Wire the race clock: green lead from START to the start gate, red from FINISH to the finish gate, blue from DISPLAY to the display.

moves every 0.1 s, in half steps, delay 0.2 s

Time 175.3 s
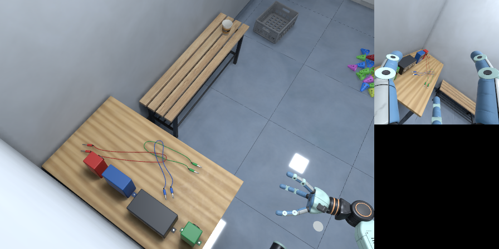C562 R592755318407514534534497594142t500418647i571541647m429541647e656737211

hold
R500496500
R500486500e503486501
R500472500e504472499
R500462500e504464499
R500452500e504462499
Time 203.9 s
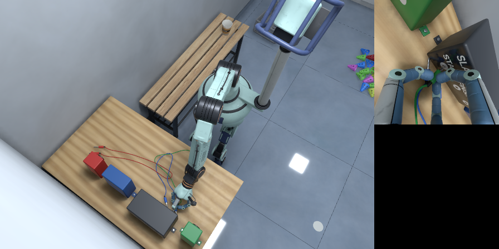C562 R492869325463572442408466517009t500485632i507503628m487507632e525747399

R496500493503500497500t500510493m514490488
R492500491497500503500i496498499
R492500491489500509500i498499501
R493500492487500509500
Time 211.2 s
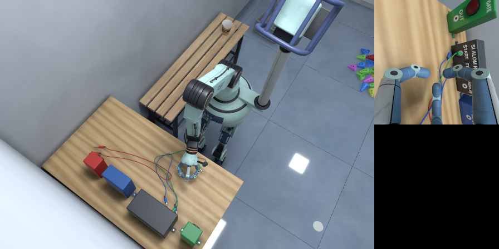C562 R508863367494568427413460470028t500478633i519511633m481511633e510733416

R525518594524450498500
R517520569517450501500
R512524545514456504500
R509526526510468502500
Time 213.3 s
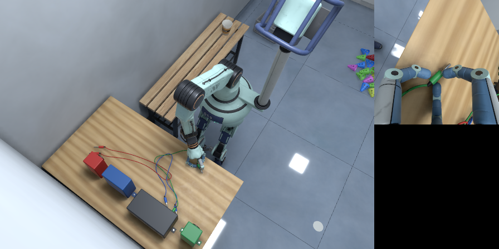C562 R524880385527583451443473423022t500482632i517509633m484511632e505742413

R498512494498500501500t500504500i499500500m503496500
R499514496m503497500
R500514497t500501500m498500500
Rt500501499i496498498m503497498
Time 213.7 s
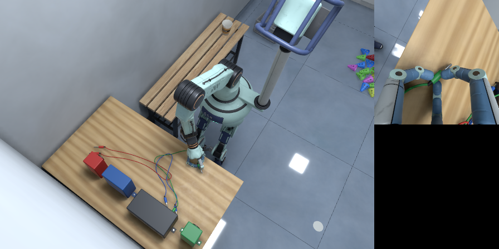C562 R524880385526583451443473423016t500486632i515509632m487509633e505742413

Rt500501499i495497497m504496497
hold
R500510497i495497498m503496498
R500500497
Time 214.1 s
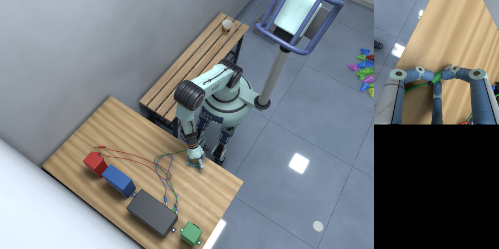C562 R524880385526583451443472423015t500486631i514509631m488509632e505742413

R500486497
R500470497t500502499i498499500
R499460498t500503498i498499500m504496497
R498458501i499499501m504497498
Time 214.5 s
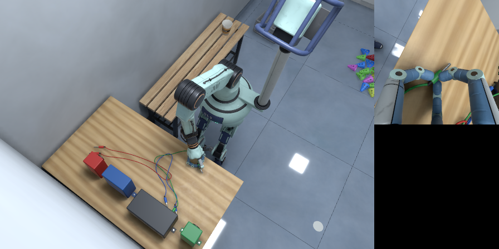C562 R524877384526583451443472423012t500486632i511506630m488508632e506739414

R498460501t500504498i498499500m505496497
R500474500i498498499m506495496
Ri497498498
Rt500505497
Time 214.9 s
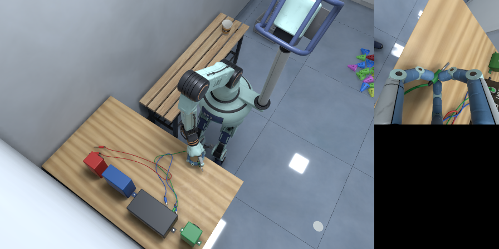C562 R524869384526583451443472423011t500486632i510506630m488509632e509731419

Ri498499499
Ri499500500
hold
R500494497
